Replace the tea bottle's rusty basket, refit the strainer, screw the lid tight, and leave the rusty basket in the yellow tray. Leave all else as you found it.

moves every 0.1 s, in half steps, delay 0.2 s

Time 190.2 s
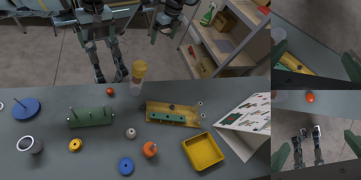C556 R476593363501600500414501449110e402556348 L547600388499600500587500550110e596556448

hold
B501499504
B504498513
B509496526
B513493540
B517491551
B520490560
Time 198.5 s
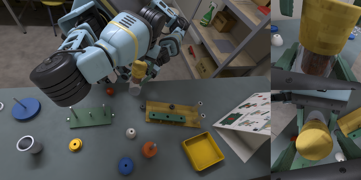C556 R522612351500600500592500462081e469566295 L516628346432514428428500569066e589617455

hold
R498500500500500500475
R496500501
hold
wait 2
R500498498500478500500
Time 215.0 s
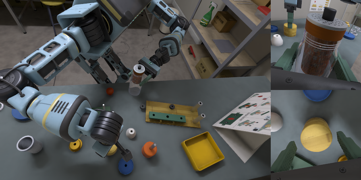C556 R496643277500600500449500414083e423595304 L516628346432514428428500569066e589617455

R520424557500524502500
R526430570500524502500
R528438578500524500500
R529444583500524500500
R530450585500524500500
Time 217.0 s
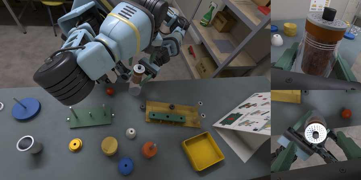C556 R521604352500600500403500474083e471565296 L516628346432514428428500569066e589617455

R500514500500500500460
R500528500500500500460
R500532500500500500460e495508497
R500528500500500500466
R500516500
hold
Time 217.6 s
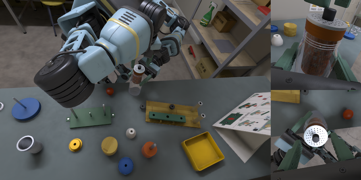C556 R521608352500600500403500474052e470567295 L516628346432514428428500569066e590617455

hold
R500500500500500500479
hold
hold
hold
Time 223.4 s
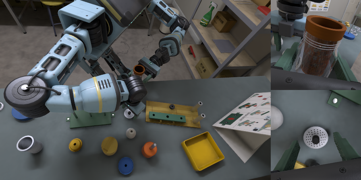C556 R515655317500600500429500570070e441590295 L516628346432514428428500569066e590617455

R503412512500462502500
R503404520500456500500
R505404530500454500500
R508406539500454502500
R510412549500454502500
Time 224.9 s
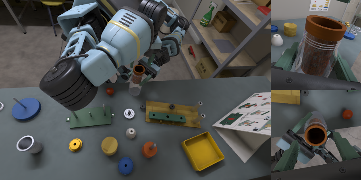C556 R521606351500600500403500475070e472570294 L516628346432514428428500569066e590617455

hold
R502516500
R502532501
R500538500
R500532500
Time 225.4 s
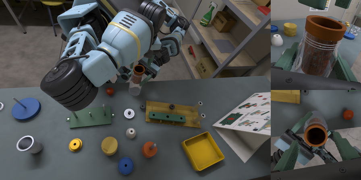C556 R521608352500600500404500474070e473571294 L516628346432514428428500569066e589617455

R500518500
R500506500
hold
hold
R500500500500500500478
hold
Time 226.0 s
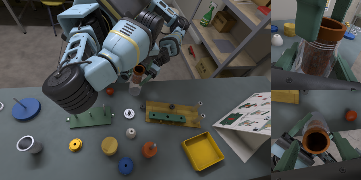C556 R521615352500600500404500474070e472574294 L516628346432514428428500569066e590617455

R498502499
hold
R500502500
hold
hold
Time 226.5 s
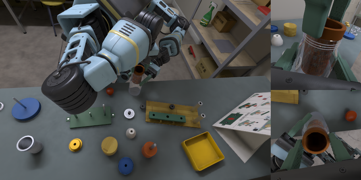C556 R521615352500600500404500474052e472574294 L516628346432514428428500569066e589617455

hold
R500484500
R500466500
R500448500
R500436500e504470507
R500432500e504466509
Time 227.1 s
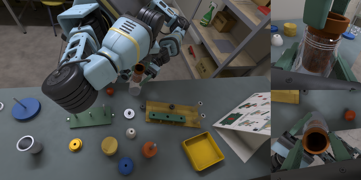C556 R521611352500600500404500474052e473572294 L516628346432514428428500569066e589617455

R502434500e506468509
R508450492500502500500
R517468479
R537484460500504500500
R555496441500506500500
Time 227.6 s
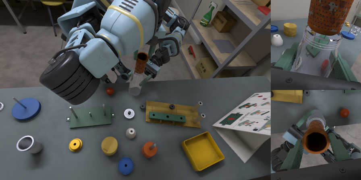C556 R522594351500600500403500474052e474565296 L516628346432514428428500569066e589617455

R567506430500508500500e510512498
R572512424500508500500
R573518422498508500500
R573522422498508500500
R572524424500506498500e524500504
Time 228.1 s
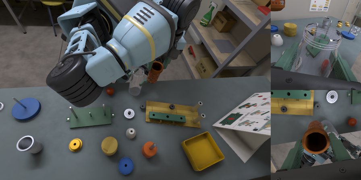C556 R537593335500600500402500480052e477568296 L516628346432514428428500569066e589617455

R572524424500506498500e525488508
R572526424498508499500e531496509
R572528424498508499500e544506510
R572532424500508498500e550508512
R572534424500508498500
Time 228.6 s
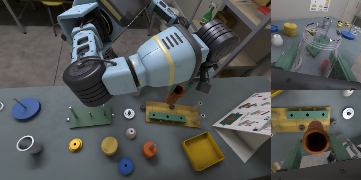C556 R557600314499600500401499487052e485568297 L516628346432514428428500569066e589617455

R570538427498508499500
R569540429498506499500
R564542433498506500500
R559544438498506500500
R553550448500506498500
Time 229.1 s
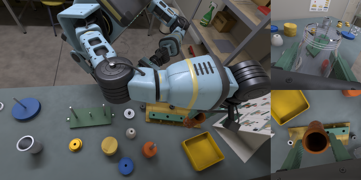C556 R576609294500600500400500494052e501571302 L516628346432514428428500569066e589617455

R546556453500506498500
R531552467498506499500
R515542486
R503524495
R500508500
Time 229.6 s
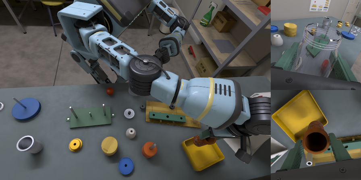C556 R588621281499600501400499499052e519577313 L516628346432514428428500569066e589617455

hold
hold
R502490501
R505482503
R507486504
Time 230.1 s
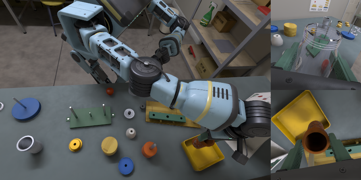C556 R589626280500600500400500500052e519579312 L516628346432514428428500569066e589617455

R507498504
R504510501
R502518501
R500512500
R500504500
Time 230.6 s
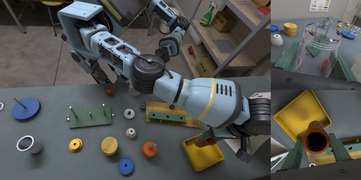C556 R591624281500600500400500500052e522578315 L516628346432514428428500569066e589617455

hold
hold
R500490500
R500482498
R498486499
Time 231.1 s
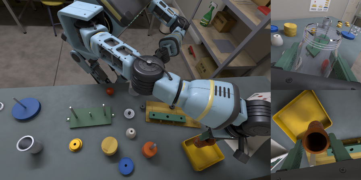C556 R591626281500600500400500500052e521579314 L516628346432514428428500569066e589617455

hold
R500508498
R500516500
R500514500
hold
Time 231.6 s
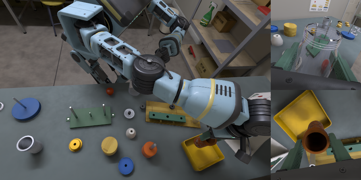C556 R591624281500600500400500500052e522578315 L516628346432514428428500569066e589617455

hold
hold
R500490500
R500482500
R502486501
R502496501
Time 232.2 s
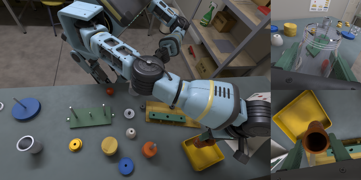C556 R591626281500600500400500500052e521579314 L516628346432514428428500569066e589617455

R500508500
R500516500
R500512500
hold
hold
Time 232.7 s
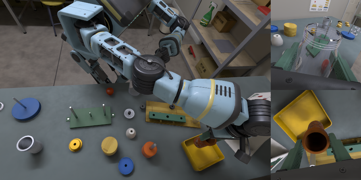C556 R591625281500600500400500500052e522579315 L516628346432514428428500569066e589617455

R500514500
R500526500
R500536500
R500538498
R500540498
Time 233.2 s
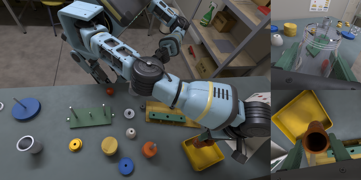C556 R591629281500600500400500500052e521581314 L516628346432514428428500569066e589617455

R500540500
R500528500
R500512500
R500502500
hold
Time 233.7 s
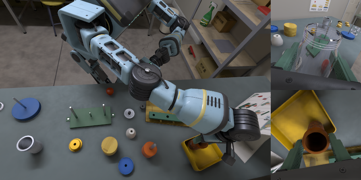C556 R591639281500600500400500500052e520586312 L516628346432514428428500569066e589617455

hold
hold
R500502500
R500504500
R500500500
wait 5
R500500500500500500517
hold
hold
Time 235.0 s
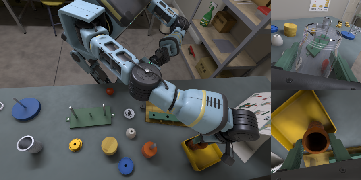C556 R591639281500600500400500500052e520586312 L516628346432514428428500569066e589617455

hold
hold
R500488500
R498470500
R488452501
R471442499
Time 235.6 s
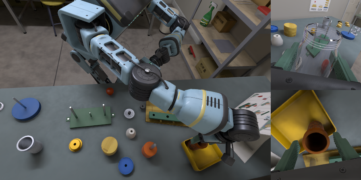C556 R591638281500600500400500500069e520585312 L516628346432514428428500569066e589617455

R445440495
R422446495
R406458495
R396468495
R393478494
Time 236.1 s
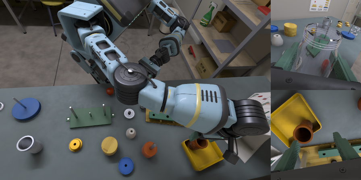C556 R580624280500600499400500500069e506578303 L516628346432514428428500569066e589617455

R391484494
R391488494
R391492494502500501500
R391496494
R391498494
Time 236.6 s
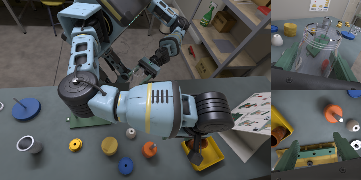C556 R550617278501600499400501500069e475579293 L516628346432514428428500569066e589617455

R391500494
R391502494
R391502494
R391504494
R391506494
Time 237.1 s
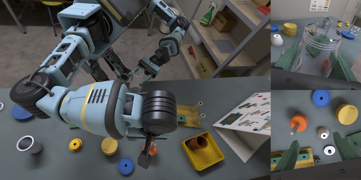C556 R520617277500600500400500500069e448584294 L516628346432514428428500569066e589617455

R391506494e418530535 Le500500500
R391508494
R393510494502498500500
R393512494e422506550
R393512494e422486559 Le500500500
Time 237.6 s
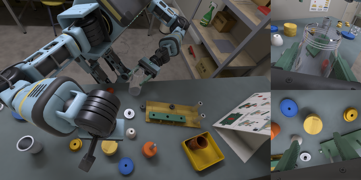C556 R490618275500600499400500500069e424592303 L516628346432514428428500569066e589617455

R391512494e424472566
R391512494e431466569
R393512494e439454571
R393516494e448444573
R394516496e459460566
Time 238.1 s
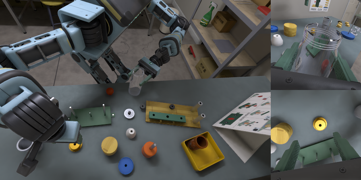C556 R463621273500600500400500499069e403588320 L516628346432514428428500569066e589617455

R396518495
R402524494
R408528494500502500500
R431528497
R456524499500500500500e491514515
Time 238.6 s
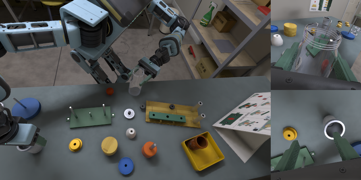C556 R431627271500600500400500499069e392581337 L516628346432514428428500569066e590617455

R479516499
hold
R500502500
hold
hold
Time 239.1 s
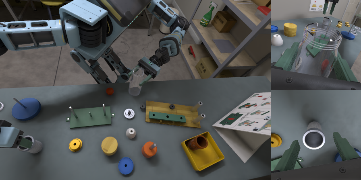C556 R420632270500600500400500500069e389583341 L516628346432514428428500569066e589617455

R503500505
R510504514
R510516514
R507530511
R501534506
R500530502
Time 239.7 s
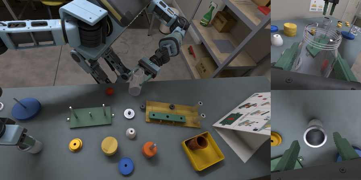C556 R422633273500600500400500499069e389583343 L516628346432514428428500569066e589617455

R500520502
hold
hold
R500500500500500500479
hold
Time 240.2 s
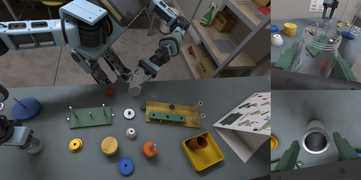C556 R422640273500600500400500500069e388584343 L516628346432514428428500569066e589617455

R500498498
hold
hold
hold
hold
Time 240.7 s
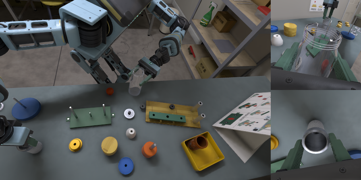C556 R422640273500600500400500500052e388584343 L516628346432514428428500569066e589617455

hold
R500484500e500502500
R500464502e500496500
R510442508500498500500e500486502
R520426516500496500500e500480502
R536420528500496500500
R551424539500494500500
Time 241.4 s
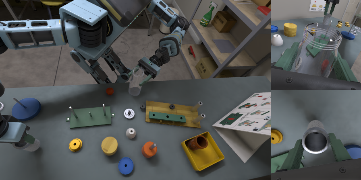C556 R423630274500600500400500498052e388583343 L516628346432514428428500569066e589617455

R561432547500494500500
R566438551502494500500e505484495
R569446555502494500500e507488488
R572450556500496500500e511480485
R574454556500496500500e514456490
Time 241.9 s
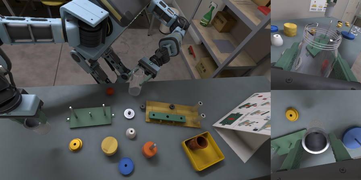C556 R437612285500600500400500494052e389576343 L516628346432514428428500569066e589617455

R579460559502494500500e517452487
R579462561501494498500
R579464559500494498500
R579468559500494498500e532458469
R581470560502494500500e538444472
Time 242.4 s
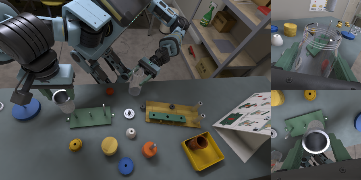C556 R457600302499600500401499489052e393567339 L516628346432514428428500569066e589617455

R583472562502496500500e545448466
R583474562500496498500e553458456
R583476562500494498500e561458454
R584480564501494498500e569448462
R586482563501494498500e572436476
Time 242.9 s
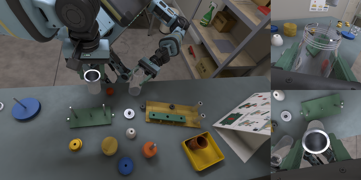C556 R481591320499600499401499483052e405554330 L516628346432514428428500569066e589617455

R586484565501494498500e581432484
R586488565501496498500
R586492565501496498500
R586500563501494498500e593444501
R582506562501494498500e599468483
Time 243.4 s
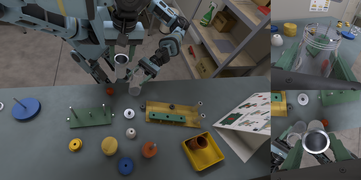C556 R503587338499600499402499478052e426536324 L516628346432514428428500569066e589617455

R568518549501496498500e588488474
R550526537501496498500e572500474
R530530519e543504481
R512528507
R502516501
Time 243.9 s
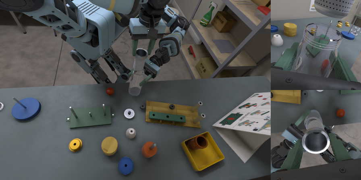C556 R520591352499600499403499474052e450527321 L516628346432514428428500569066e589617455

hold
hold
R502500500
R502504500
R502508500
R500510500
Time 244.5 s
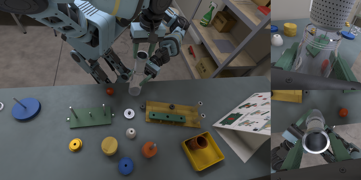C556 R521594352500600500403500474052e452528320 L516628346432514428428500569066e589617455

R500508500
R500508500
R500508500
R500508500
R500508500
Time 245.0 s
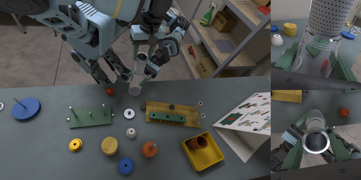C556 R521596352500600500403500474052e453528320 L516628346432514428428500569066e589617455

hold
hold
hold
R500516500
R500534500
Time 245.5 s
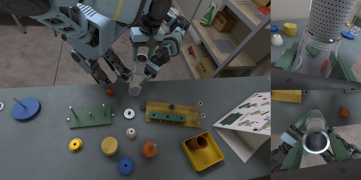C556 R521598352500600500403500474052e453528320 L516628346432514428428500569066e589617455

R500546500e518514483
R500550500e522524474
R500552500e523520478
R500550500
R500534500
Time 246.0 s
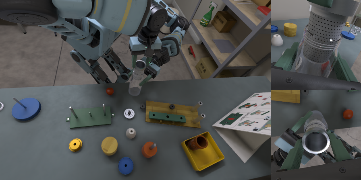C556 R521609352500600500403500474052e457531316 L516628346432514428428500569066e589617455

R500514500
R500504500
hold
hold
R500500500500500500500
hold
